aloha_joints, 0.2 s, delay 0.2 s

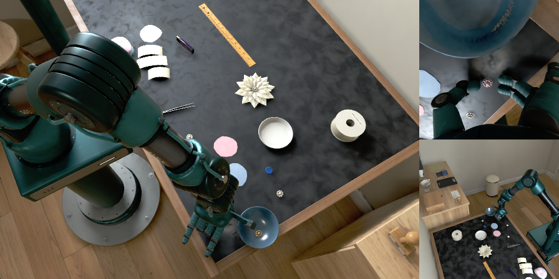R joints -38 42 112 1 27 97, 438 322 1, 1 -1 -100, 52 -86 1, 30, tips 0 -25 128, 35 102 130, 12 24 130, -12 23 130, -35 102 129. Camera 583 220 962, -33 19 -92, 49 87 0
[-0.664, 0.725, 1.951, 0.015, 0.467, 1.685, 0.24, 0.000, -0.025, 0.128, 0.035, 0.102, 0.130, 0.012, 0.024, 0.130, -0.012, 0.023, 0.130, -0.035, 0.102, 0.129]

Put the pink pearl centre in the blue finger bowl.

[-0.668, 0.729, 1.946, 0.019, 0.477, 1.695, 0.16, 0.000, -0.019, 0.128, 0.035, 0.101, 0.130, 0.012, 0.018, 0.130, -0.012, 0.018, 0.130, -0.035, 0.102, 0.130]
